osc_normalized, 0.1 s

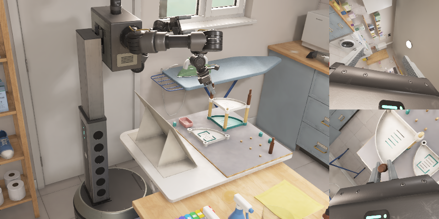R 506 -354 1095, 45 -23 -86, -46 -89 0, 19. L 521 -29 1398, 76 -62 20, -46 -29 84, 110. Base. Camera -622 -1909 2010, 41 77 -48, 89 -44 4

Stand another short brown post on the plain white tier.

[0.001, -0.004, -0.002, 0.000, 0.000, 0.000, 0.99, 0.000, 0.000, 0.000, 0.000, 0.000, 0.000, -1.00, 0.000, 0.000, 0.000]
